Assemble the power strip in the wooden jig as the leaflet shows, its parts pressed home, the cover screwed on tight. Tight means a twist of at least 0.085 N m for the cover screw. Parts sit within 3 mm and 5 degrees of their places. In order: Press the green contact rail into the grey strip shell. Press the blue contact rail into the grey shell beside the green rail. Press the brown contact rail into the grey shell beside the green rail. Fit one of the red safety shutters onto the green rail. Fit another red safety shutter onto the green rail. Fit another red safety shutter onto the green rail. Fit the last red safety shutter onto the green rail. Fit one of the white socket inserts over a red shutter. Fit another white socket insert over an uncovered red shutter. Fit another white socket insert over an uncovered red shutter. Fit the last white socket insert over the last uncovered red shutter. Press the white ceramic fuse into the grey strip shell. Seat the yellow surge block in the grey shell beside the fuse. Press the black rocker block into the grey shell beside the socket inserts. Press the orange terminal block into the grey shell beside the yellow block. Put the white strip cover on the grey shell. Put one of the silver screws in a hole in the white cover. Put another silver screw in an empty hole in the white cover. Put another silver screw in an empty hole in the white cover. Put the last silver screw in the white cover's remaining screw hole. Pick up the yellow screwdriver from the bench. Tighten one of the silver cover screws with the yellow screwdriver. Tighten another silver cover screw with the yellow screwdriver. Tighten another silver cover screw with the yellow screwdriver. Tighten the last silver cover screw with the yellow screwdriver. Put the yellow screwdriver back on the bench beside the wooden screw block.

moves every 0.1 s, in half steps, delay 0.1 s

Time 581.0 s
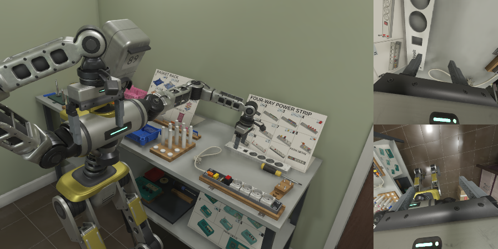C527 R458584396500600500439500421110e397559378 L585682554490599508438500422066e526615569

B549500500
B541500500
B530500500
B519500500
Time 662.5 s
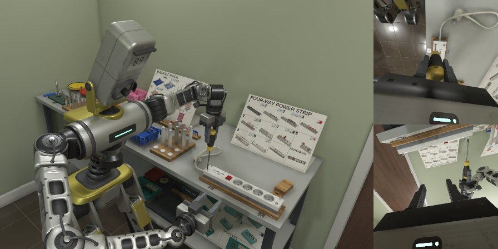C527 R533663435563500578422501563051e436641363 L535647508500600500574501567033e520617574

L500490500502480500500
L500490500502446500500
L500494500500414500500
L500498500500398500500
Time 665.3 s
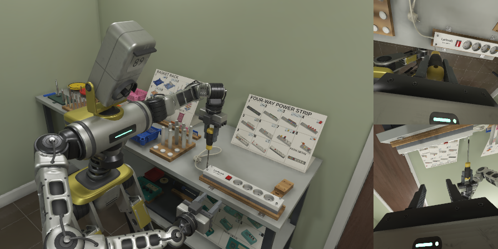C527 R533663435563500578422501563051e436641363 L535646507500600500575500434033e521616573

hold
hold
L502500500
L504502501
L502506502
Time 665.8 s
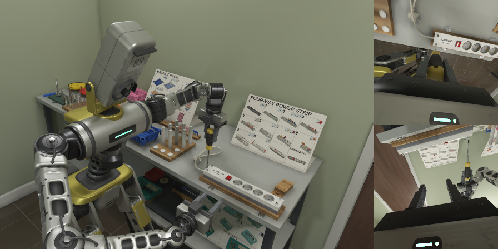C527 R533663435563500578422501563051e436641363 L535646507500600500576500435033e521616573

L500510500
L500508500
hold
hold
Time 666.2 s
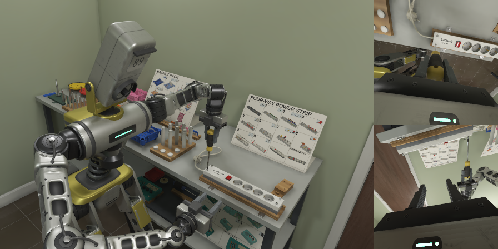C527 R533663435563500578422501563051e436641363 L535647507500600500576500435033e520616574

L500502500502544500500
L500502500502590500500
L500502500502606500500
L500502500500606500500
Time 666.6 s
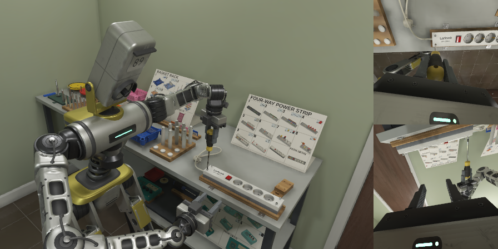C527 R533663435563500578422501563051e436641363 L535647507500600500542500409033e520616574

L500502500500608500500
L500502500502608500500
L500502500502608500500
L500502500502606500500
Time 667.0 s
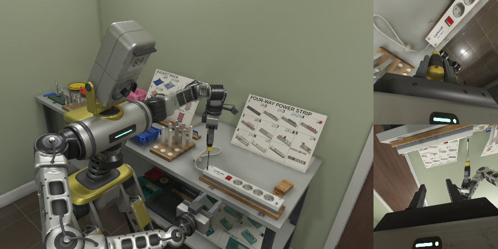C527 R533663435563500578422501563051e436641363 L535647507500600500464500407033e520616574

L500502500500606500500
L500502500500608500500
Re500500502 L500502500502608500500e504506497
L500502500502606500500
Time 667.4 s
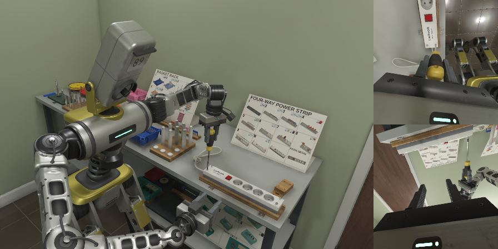C527 R533663435563500578422501563051e436641363 L535647507500600500408500462033e520616574

L500502500500608500500
L500502500500608500500
L498502500500608500500
L498502500500608500500
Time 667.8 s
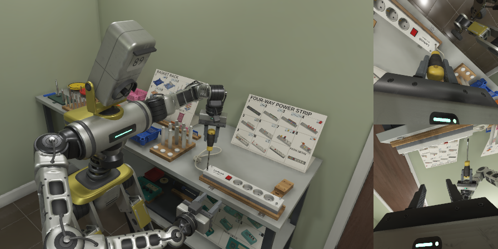C527 R533663435563500578422501563051e436641363 L535647507500600500408500540033e521616573

L498502500500606500500
L500502502500606500500
L500502502500608500500
L500502502500608500500
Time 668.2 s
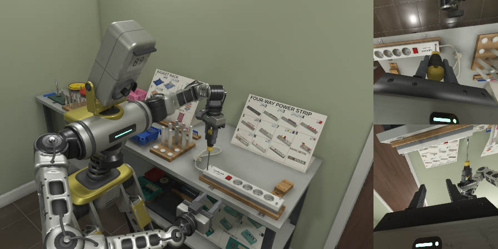C527 R533663435563500578422501563051e436641363 L535647507500600500466500594033e520616574

L500502502500606500500
L500502502500606500500e500506500
Re502496500 L500502502500606500500
L500502500502600500500e500502500
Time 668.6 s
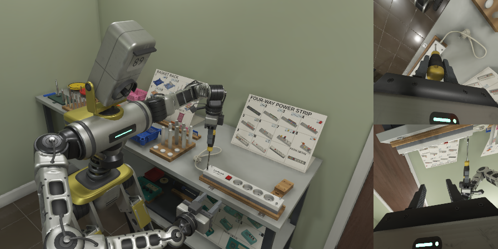C527 R533663435563500578422501563051e436641363 L535647507500600500544500590033e520617574

L500502500500562500500
L500502500500522500500
hold
hold
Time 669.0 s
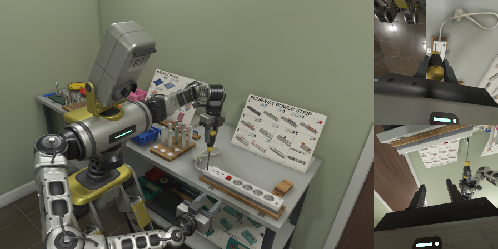C527 R533663435563500578422501563051e436641363 L535647507500600500574500567033e520617574

hold
L500494500500494500500
L500490500500482500500
L500490500500448500500
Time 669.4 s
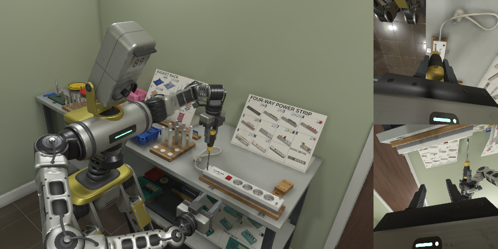C527 R533663435563500578422501563051e436641363 L535646508500600500570500571033e520617574

L500496500500412500500
L500498498500396500500
L500500498500396500500
L500500498500396500500
